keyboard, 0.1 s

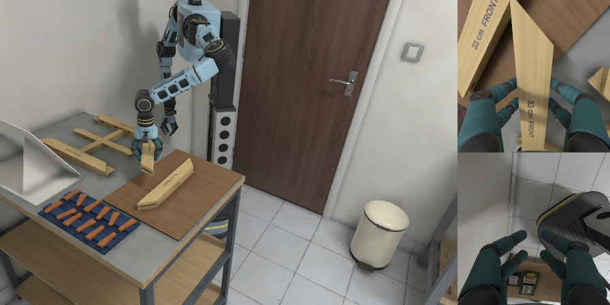R -304 1062 1887, 0 100 0, 94 0 -33, 20, tips 19 -18 131, 19 18 131, -19 18 131, -19 -18 131. L -254 701 1059, 1 100 -1, -99 0 -16, 39, tips 19 27 130, 19 -28 131, -19 -28 131, -19 27 131. Base. Camera 1634, 4 53 85, 100 -8 0

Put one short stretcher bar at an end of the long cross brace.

L> a7 f3 w3 e4 x15
